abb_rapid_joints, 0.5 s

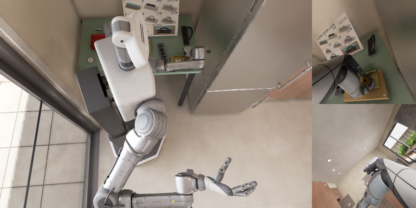R joints -52 30 43 131 -115 -11 -113, 313 -533 469, 96 24 13, 18 -91 37, 104, tips 9 -10 133, 25 112 135, 7 113 135, -11 113 131. L joints 19 0 -17 84 -30 -113 103, 557 257 58, 0 0 -100, 3 -100 0, 11, tips 16 -32 133, 16 -70 136, 7 -49 68, -11 -47 60. Torso joints 898. Base. Camera -22 -415 1263, 16 32 -93, 92 -39 2
T_ROB_R: MoveAbsJ [-51.6,29.6,43.3,130.6,-114.8,-11.5,-113.2], vmax, fine, tool0;
T_ROB_R: g_MoveTo 103.7;
T_ROB_R: Set_thumb [8.8,-9.9,133.1];
T_ROB_R: Set_index [24.9,112.2,134.9];
T_ROB_R: Set_middle [6.5,112.7,135.3];
T_ROB_R: Set_ring [-11.4,113.1,131.3];
T_ROB_L: MoveAbsJ [18.8,0.4,-17.0,84.1,-30.3,-113.1,103.3], vmax, fine, tool0;
T_ROB_L: g_MoveTo 10.9;
T_ROB_L: Set_thumb [15.6,-32.2,133.2];
T_ROB_L: Set_index [16.4,-69.9,135.9];
T_ROB_L: Set_middle [7.3,-48.5,67.9];
T_ROB_L: Set_ring [-10.9,-46.9,60.3];
Set_torso [898.4];
Set_base [0.0,0.0,0.0];

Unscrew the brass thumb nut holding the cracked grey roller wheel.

T_ROB_R: MoveAbsJ [-51.4,29.5,43.3,130.6,-114.8,-11.3,-113.3], vmax, fine, tool0;
T_ROB_L: MoveAbsJ [9.9,14.2,-27.5,101.4,-18.5,-93.3,73.2], vmax, fine, tool0;
T_ROB_L: g_MoveTo 16.2;
T_ROB_L: Set_thumb [14.5,-28.7,133.4];
T_ROB_L: Set_index [16.2,-74.0,135.5];
T_ROB_L: Set_middle [7.2,-48.1,68.3];
T_ROB_L: Set_ring [-10.9,-46.3,60.2];
